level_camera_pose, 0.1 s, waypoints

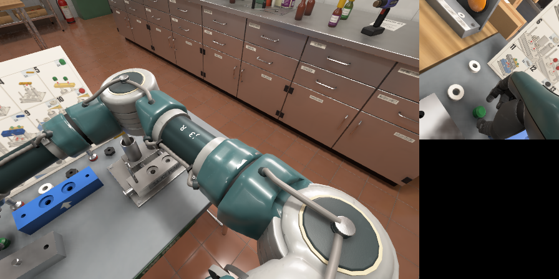R -472 455 111, 0 100 -2, -87 1 50, 19, tips 15 23 125, 15 71 126, 7 43 74, -10 40 66, -21 39 60. Base. Head -47 49. Camera 1346, 0 75 66, 100 0 0
R382614278500600498413501550019t500500500i500500500m500500500r500500500l500500500 B500500500 E500500

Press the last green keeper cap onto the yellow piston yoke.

R382618278500600498413501550020i501500500r500500499
